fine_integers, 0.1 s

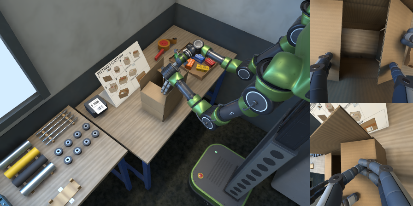R 666 -76 237, 42 46 -78, 1 -87 -50, 0, tips 0 -1 143, 12 2 144, -12 0 144. L 594 26 235, 18 -6 -98, 1 -100 7, 126, tips 0 76 145, 12 -74 147, -12 -78 145. Base. Camera 95 846 1368, 35 -46 -82, -79 -61 1
66569,-7640,23651,-25621,1350,-5623,0,0,-131,14319,1151,203,14425,-1152,-2,14400,59423,2648,23534,30638,280,2714,12610,0,7624,14477,1151,-7409,14693,-1151,-7787,14488,0,0,0

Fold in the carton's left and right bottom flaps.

67136,-8384,26163,-25843,703,-6324,0,0,2210,12760,1152,-1457,13538,-1152,-1724,13504,59301,2503,21451,31269,220,2706,11852,0,7520,14524,1152,-7258,14773,-1152,-6287,15088,-5,-2,-2
